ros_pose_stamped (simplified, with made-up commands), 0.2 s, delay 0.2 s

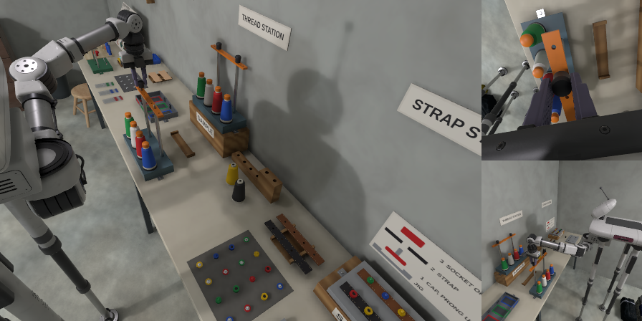R 588 479 314, -1 0 -100, 100 0 -1, 23. Base. Camera 345 -571 830, 45 60 -67, 84 -54 8
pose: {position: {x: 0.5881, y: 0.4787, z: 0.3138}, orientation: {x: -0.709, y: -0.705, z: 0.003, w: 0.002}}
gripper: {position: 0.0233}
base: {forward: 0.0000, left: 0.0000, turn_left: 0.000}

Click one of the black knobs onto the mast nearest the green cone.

pose: {position: {x: 0.5876, y: 0.4782, z: 0.2871}, orientation: {x: -0.709, y: -0.706, z: 0.002, w: 0.003}}
gripper: {position: 0.0000}
base: {forward: -0.0001, left: -0.0001, turn_left: 0.000}
